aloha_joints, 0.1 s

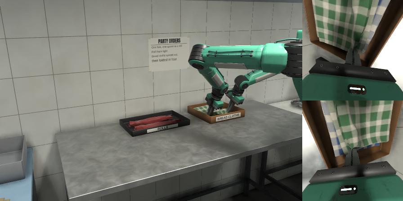R joints 79 21 -105 84 56 -61 -15, 688 -65 47, 40 1 -92, 92 2 40, 2. L joints 90 22 -123 87 63 -50 -7, 684 112 46, 40 0 -91, -91 -2 -40, 3. Torso joints 749. Base. Camera -490 1156 567, 85 -45 -27, -48 -88 -3
[1.571, 0.384, -2.147, 1.525, 1.100, -0.876, -0.115, 0.03, 1.373, 0.366, -1.840, 1.462, 0.985, -1.071, -0.267, 0.02, 0.749, 0.000, 0.000, 0.000]

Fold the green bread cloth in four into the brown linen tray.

[1.570, 0.384, -2.147, 1.523, 1.101, -0.875, -0.117, 0.16, 1.372, 0.364, -1.840, 1.459, 0.986, -1.071, -0.268, 0.17, 0.749, 0.000, 0.000, 0.000]
